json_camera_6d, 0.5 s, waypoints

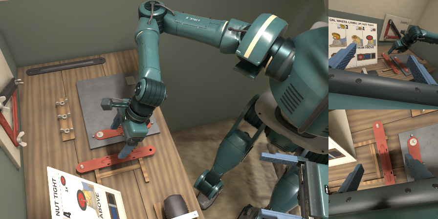R -131 88 837, -47 62 63, -31 -78 54, 89. L 206 150 588, -98 -16 12, 20 -80 57, 110. Base. Camera 1679, 9 -59 -80
{"right": {"position": [-0.131, 0.088, 0.837], "rotation": [-0.825, -0.058, -0.563, -0.314, -0.781, 0.540], "gripper": 0.089}, "left": {"position": [0.206, 0.150, 0.588], "rotation": [-0.008, -0.580, -0.815, 0.196, -0.800, 0.567], "gripper": 0.110}, "base": [0.000, 0.000, 0.000]}

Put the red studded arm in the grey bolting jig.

{"right": {"position": [-0.136, 0.120, 0.881], "rotation": [-0.826, -0.057, -0.561, -0.317, -0.777, 0.544], "gripper": 0.050}, "left": {"position": [0.207, 0.151, 0.589], "rotation": [-0.007, -0.582, -0.813, 0.195, -0.798, 0.570], "gripper": 0.110}, "base": [0.000, 0.000, 0.000]}
